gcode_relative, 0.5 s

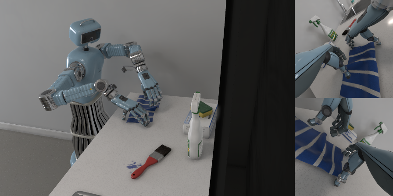R 582 -412 17, -2 -5 -100, 100 -5 -2, 108, tips 17 24 126, 25 154 128, 6 156 127, -11 156 122, -27 154 104. L 617 -282 64, -7 12 -99, -68 72 14, 59, tips 16 -51 128, 25 -127 127, 7 -127 127, -11 -128 123, -27 -131 106. Camera 1051 -1419 758, -32 81 -49, 95 32 -8

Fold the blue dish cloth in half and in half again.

T1 G91 G1 X0.8 Y-0.1 Z2.9 A0.0 B2.8 C0.1 S108.0
T1 M100 (index) -0.1 1.9 -0.4
T1 M100 (middle) 0.2 -1.2 -0.1
T2 G91 G1 X0.0 Y-0.1 Z0.0 A0.0 B0.0 C0.0 S59.7
